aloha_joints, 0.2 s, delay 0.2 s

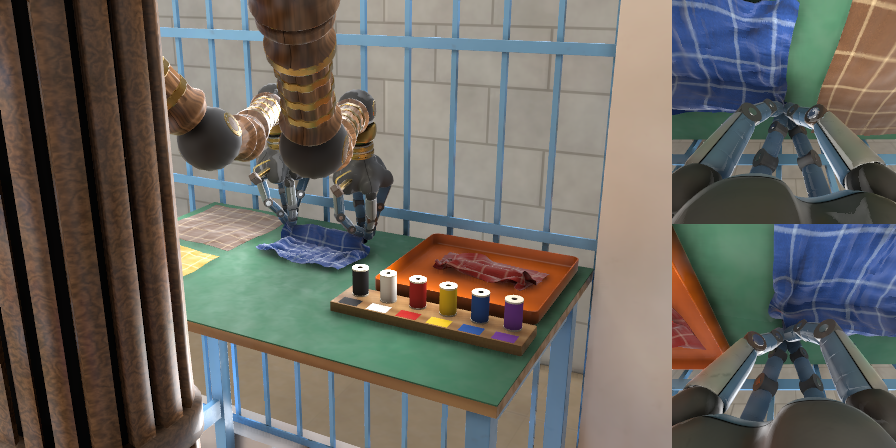R joints -31 37 13 57 -11 -84 -26, 775 55 32, 15 0 -99, 69 72 11, 0, tips 0 -9 181, 15 -2 174, 6 9 181, -6 2 182. L joints -33 37 61 74 -28 -85 -68, 773 263 32, 16 0 -99, -71 70 -11, 0, tips 0 11 181, 13 0 181, 0 -3 180, -10 3 183. Torso joints 515. Base. Camera -643 -751 618, 80 50 -33, 52 -85 -2
[-0.584, 0.639, 1.059, 1.293, -0.486, -1.482, -1.184, 0.00, 0.000, 0.011, 0.181, 0.013, 0.000, 0.181, 0.000, -0.003, 0.180, -0.010, 0.003, 0.183, -0.542, 0.638, 0.227, 0.991, -0.184, -1.471, -0.447, 0.00, 0.000, -0.009, 0.181, 0.015, -0.002, 0.174, 0.006, 0.009, 0.181, -0.006, 0.002, 0.182, 0.515, 0.000, 0.000, 0.000]

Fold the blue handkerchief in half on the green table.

[-0.562, 0.646, 1.050, 1.243, -0.514, -1.504, -1.174, 0.00, 0.000, -0.019, 0.160, -0.027, 0.000, 0.150, 0.000, 0.037, 0.150, 0.033, 0.000, 0.150, -0.534, 0.666, 0.232, 0.913, -0.174, -1.481, -0.449, 0.00, 0.000, 0.022, 0.160, -0.009, 0.000, 0.157, 0.000, -0.032, 0.150, 0.038, 0.000, 0.150, 0.515, 0.000, 0.000, 0.000]
